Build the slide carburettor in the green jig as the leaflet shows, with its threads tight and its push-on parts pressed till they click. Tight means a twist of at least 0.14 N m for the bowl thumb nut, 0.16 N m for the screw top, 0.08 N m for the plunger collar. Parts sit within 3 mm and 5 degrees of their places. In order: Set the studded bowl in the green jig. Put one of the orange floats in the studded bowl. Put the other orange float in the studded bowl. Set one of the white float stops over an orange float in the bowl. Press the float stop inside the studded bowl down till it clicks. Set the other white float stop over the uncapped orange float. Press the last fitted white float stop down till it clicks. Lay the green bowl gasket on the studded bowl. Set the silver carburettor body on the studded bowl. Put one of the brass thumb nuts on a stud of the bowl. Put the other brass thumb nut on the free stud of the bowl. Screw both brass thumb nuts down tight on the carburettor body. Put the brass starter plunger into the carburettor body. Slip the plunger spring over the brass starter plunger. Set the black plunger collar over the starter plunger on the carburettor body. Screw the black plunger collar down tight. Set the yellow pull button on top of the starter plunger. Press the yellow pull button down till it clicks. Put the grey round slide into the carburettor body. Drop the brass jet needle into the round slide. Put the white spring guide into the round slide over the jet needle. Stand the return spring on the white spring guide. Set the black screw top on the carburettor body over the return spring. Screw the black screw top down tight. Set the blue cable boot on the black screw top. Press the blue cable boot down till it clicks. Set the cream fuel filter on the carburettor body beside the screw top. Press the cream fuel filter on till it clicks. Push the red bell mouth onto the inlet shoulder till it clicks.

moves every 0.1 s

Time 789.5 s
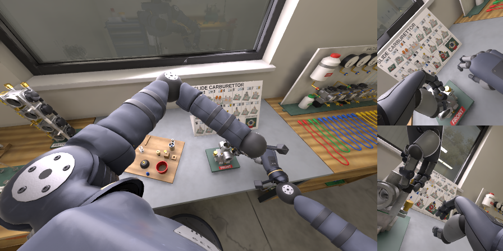C548 R580638332484570570505430571023t515528624i524566625m506566626r490540566l479539560e621594214 L555624325500600500484500401021t515471624i524436625m506435625r490460565l478461559e485554341 E532548

L500500500500496500500t500496500i500503500m500505500
L500500500500489500500
L500500500500489500500i500504500m500505500
L501500499500496500500t500497500i500504500m500503500e505499498
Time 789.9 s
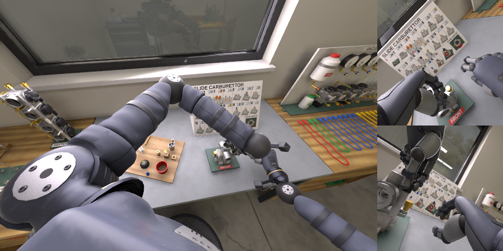C548 R580638332484570570505430571023t515528624i524566625m506566626r490540566l479539560e621594214 L554624325500600500495500400014t515468624i524439625m506439626r490460566l478461559e487556341 E532548

L500500500500511500500i499500500m500502499e495492502
L500500500500529500500t501491498i499503499m500505498r500500498l501500499
L499500500500541500500t502484494i498506497m500508496r500500497l501500497
L499499500500545499500t501483493i499507497e463487510
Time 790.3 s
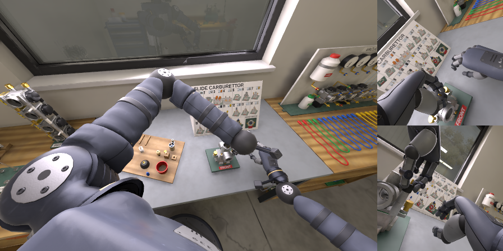C548 R580638332484570570505430571023t515528624i524566625m506566626r490540566l479539560e621594214 L554624325499600500453500412010t517465624i523440625m506440625r490460564l479460557e480552343 E532548

L500499500500546499500t500483494i499508497m499509496r500500497
L500499500500545500500t500483494i499509498m499510496r500500497l501500498
L500499500500545500500t500482494m499511496l501500498e468486504
L500499500499545500500m500510496r500500497l500500498
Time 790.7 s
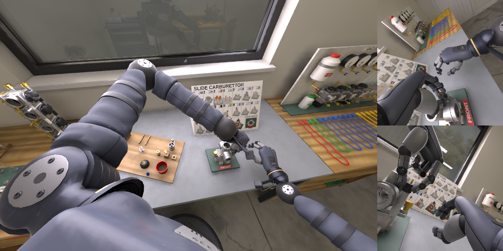C548 R580638332484570570505430571023t515528624i524566625m506566626r490540566l479539560e621594214 L554624325499600501409500459009t517465624i524441625m505441625r490460561l479460555e465546346 E532548

L500499500499535499500t499482493i498508497l500500498e489481499
L501499500500518499500r500499497l500500498
hold
Ll500499498
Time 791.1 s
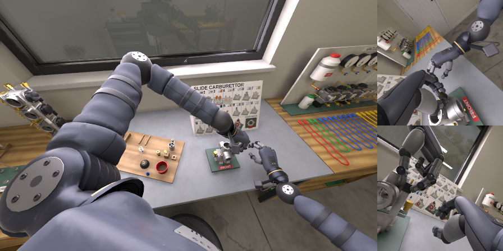C548 R580638332484570570505430571023t515528624i524566625m506566626r490540566l479539560e621594214 L554624325500600501402500483009t517465624i524441625m505442625r490459558l479460553e462541346 E532548

hold
L500499500499498500500t499491497i499504499m500505498l500499500
L500499499499495500500t501500500i500501500m500501500l500501501
L500500499500486500500t500501500i500498500m500498500l500501501
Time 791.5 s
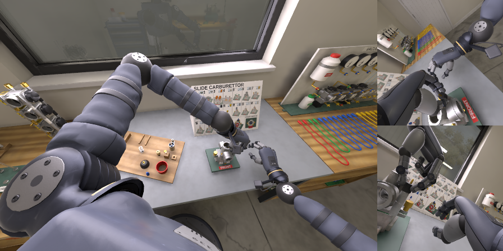C548 R580638332484570570505430571023t515528624i524566625m506566626r490540566l479539560e621594214 L554624325500600500403500477011t517467624i524440625m505441626r490459557l478460552e462542346 E532548

L500500500500473500500t500502500i500497500m500497500
L500500500500464500500t500502500i500496500m500496500e517516499
L501500499500461500500
L501500499500460500500i500499500
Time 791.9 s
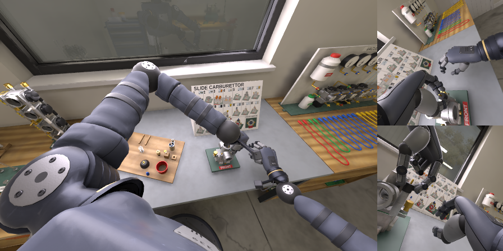C548 R580638332484570570505430571023t515528624i524566625m506566626r490540566l479539560e621594214 L555624325501600499427500432018t517469624i524436625m505437626r490459557l478460552e467548346 E532548

L501500499500460501500i500501500m500499500r500500501e536509493
L500500500501460501500t499501500i499500500m500498500r500502503l500500503
L500500500501460501500i500499500r500501506
L500501499500469501500t499501500m501499500e527511491
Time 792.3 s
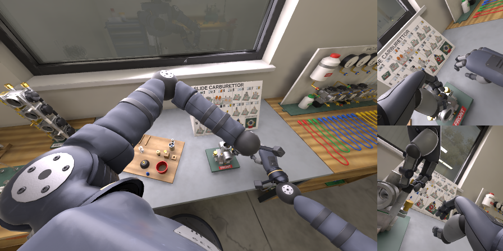C548 R580638332484570570505430571023t515528624i524566625m506566626r490540566l479539560e621594215 L555624325500600500476500403019t516470624i523436625m505435626r490461562l478460555e481553343 E532548

L500501499500484501500l501500502
Lr500500502
L499500500500500500500t499501500r500500502l500500502
Ll500500502
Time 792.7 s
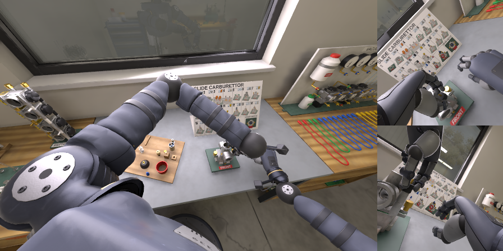C548 R580638332484570570505430571023t515528624i524566625m506566626r490540566l479539560e621594214 L555624325500600500484500401020t515471624i524435625m506435626r490460565l478461557e485554341 E532548

L500500500500496500500t499496500i500504500m500506499r500499502l500500503
L500500500500489500500
L500500500500489500500i500504500m500505500
L500500499500496500500t501500500i500499500m499500500
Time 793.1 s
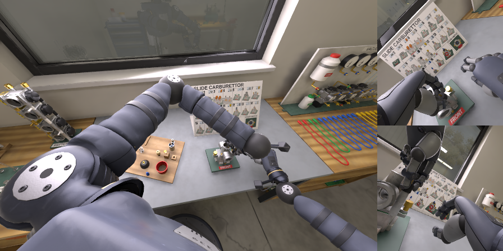C548 R580638332484570570505430571023t515528624i524566625m506566626r490540566l479539560e620594214 L555624325500600500495500400014t514468624i524439625m506439626r490460566l479461560e487556341 E532548

L500500500500511500500t501493498i499502499m500504498r500500499l500500499e495493502
L500500500500529500500t502485495i499506498m500508496r500500497l500500497
L499500500500541500500t502480493i499509497m500510496l501500497
L499500500500545500500t501487496i499505499m499506498r500500497e462487511
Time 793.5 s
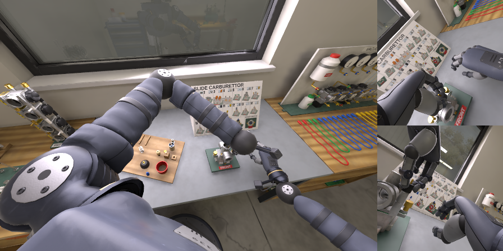C548 R580638332484570570505430571023t515528624i524566625m506566626r490540566l479539560e621594215 L555624325500600500453500412011t516466624i524441624m507440625r491460564l479460557e479553343 E532548

L499499501500545500500t500487495i499505498m499507497r500500497l501499498
L500499501500545500500t500485495i499506498m499508497l500500498e463485507
L500500501499546500500t500482494i499508497m500509496r499500497l500500498
L499500501499546500500t500482493r499500497l500500498e477481501
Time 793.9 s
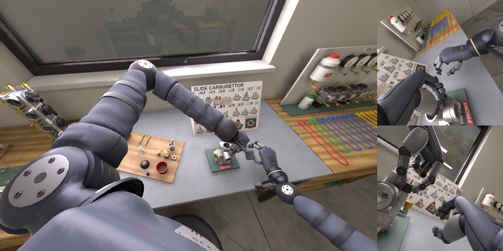C548 R580638332484570570505430571023t515528624i524566625m506566626r490540566l479539560e621594214 L554625325499600500408499460010t516466624i523441624m506440625r490460560l479460555e465547346 E532548

L500499501500535499500t500481493m500509496l500499498
L500499501500517499500m500510496r500499497l500499498
hold
Lt499488496i499505499m500507497r500499498l500499498
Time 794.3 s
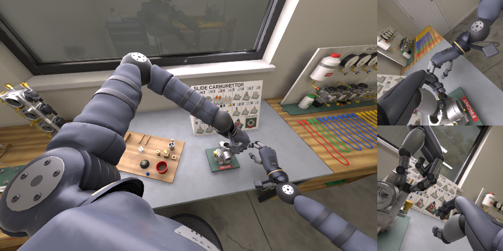C548 R580638332484570570505430571023t515528624i524566625m506566626r490540566l479539560e621594214 L554624325500600501402500482010t516466624i524441624m506440625r490459557l478459552e461542346 E532548

Lt498488496r500499499
L500500500500498500500t499494498i500503499m500504498
L500500500500496500500t500499500i500500499m500501500r500500501l500501501
L500500500499487500500t500501500i500498500m500499500
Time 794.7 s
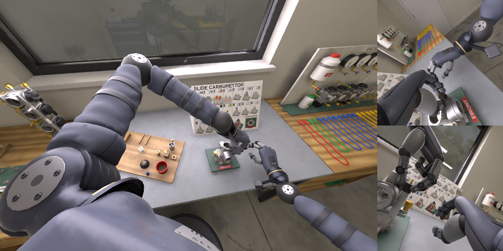C548 R580638332484570570505430571023t515528624i524566625m506566626r490540566l479539560e621594214 L554624325500600500403500478013t516467624i524440624m507439625r490458557l478459552e461542346 E532548

L500500500500473500500t500502500i500497500m500497500
L500500499500463500500e518516499
L501500499500460500500
L501500499500460500500t500501500i500499500m500498500e530510496
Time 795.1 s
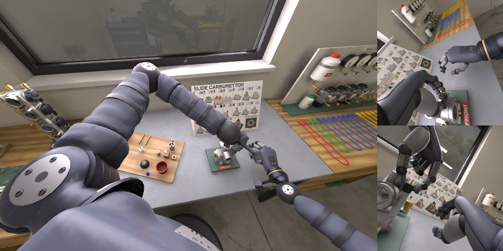C548 R580638332484570570505430571023t515528624i524566625m506566626r490540566l479539560e621594214 L555624325500600499427500432017t516469624i524438625m507437625r490459558l478459552e467549346 E532548

L501500499501460500500t500502500r500501504l501500502
L500500500501460500500e535509492
L500500500500460501500r500501504
L501500499500469501500i500499500l500500502
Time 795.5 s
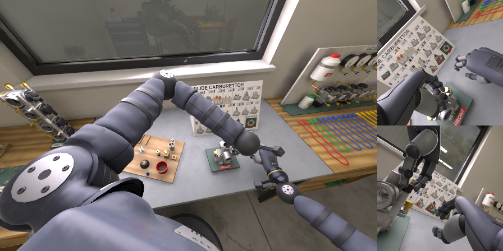C548 R580638332484570570505430571023t515528624i524566625m506566626r490540566l479539560e621594214 L555624325500600500476500403019t516471624i524437625m507435625r490460562l479459554e481553343 E532548

L500500499500485501500t499500500r500500502
Li500499501r500500502
L499500500500500500500t499501500i500499501r500500502l500500502
Lr500500502
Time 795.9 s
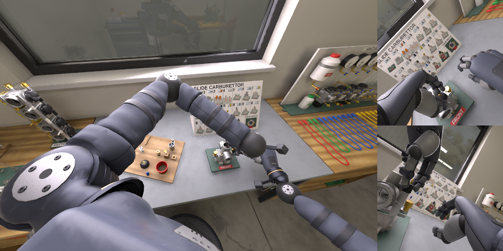C548 R580638332484570570505430571023t515528624i524566625m506566626r490540566l479539560e621594214 L555624325500600500483500401020t515471624i524436625m507435625r490460564l478460556e484555342 E532548

Lr500500502
L501500499500496500500t500496500i500506500m500505500l501501503
L500500500500489500500
L500500500500488500500m500505500
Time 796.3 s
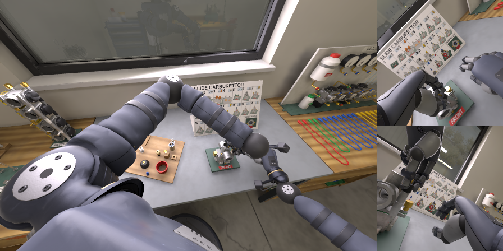C548 R580638332484570570505430571023t515528624i524566625m506566626r490540566l479539560e621594214 L555624325500600500491500400015t515469624i524439626m507438625r490460566l479460559e486556341 E532548

L500500500500496500500t500497501
L500500500500511500500t501497499i499503499m500502499e493493503
L499500500500529500500t502489496i499507497m499506497r500499498l500500498
L499500500500541500500t502482493i498510496m499509496r500500497
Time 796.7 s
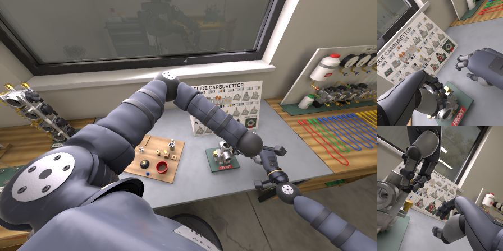C548 R580638332484570570505430571023t515528624i524566625m506566626r490540566l479539560e620594215 L555624325500600500468500405010t516467624i524442625m506441625r490460565l479461559e483554342 E532548

L499500500500545500500t502481493i498510497m499509496l501500497e463487512
L500499500500545500500t501481493i498510497m500509496r500500497
L500499500500545500500r500500497l501500498e465486506
L499499500499545500500t500482493r500500497l500500498
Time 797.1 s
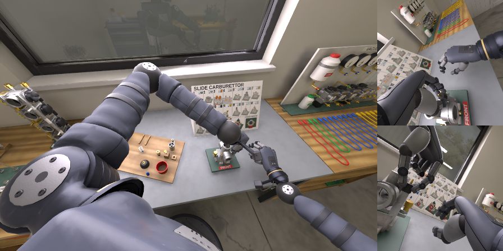C548 R580638332484570570505430571023t515528624i524566625m506566626r490540566l479539560e621594214 L555624325499600500417500445009t516466624i524443625m506441625r490460561l479461556e468548346 E532548

L499500500499546500500r500500497l500500498e475480502
L500500501500536499500
L500499501500517499500r500499497l500499498
hold
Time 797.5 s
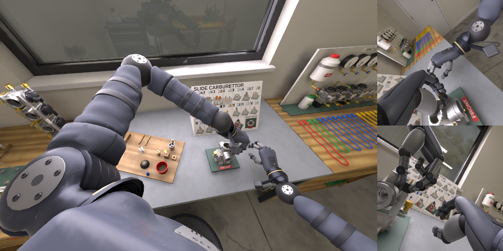C548 R580638332484570570505430571023t515528624i524566625m506566626r490540566l479539560e621594214 L554624325500600500402500482009t516466623i524443625m506441625r491460559l479460554e461543346 E532548

Lt499488496i498506497m500506497l500499498
Lr499499498l500499498
L500500500500500500500i498506498
Lt499491497i499505498m500504498
L500500500500497500500t500497499i500502499m500502499r500500501l500500501
L500500500500492500500t500501500i500499500m500499500r501501501l500501501
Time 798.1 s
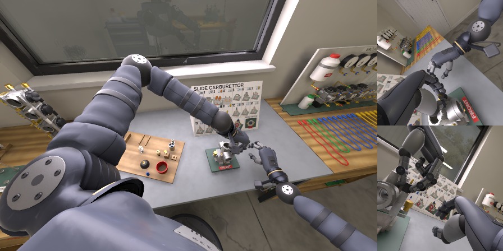C548 R580638332484570570505430571023t515528624i524566625m506566626r490540566l479539560e620594214 L554625325500600500402500482010t516467624i524442625m506441625r490459556l478459551e461543346 E532548

L500500500500480500500t500502500i500498500m500498500
L500500500500468500500t500503500i500497500m500497500e512512500
L500500499500461500500i500497500m500497500
L501499499500460500500
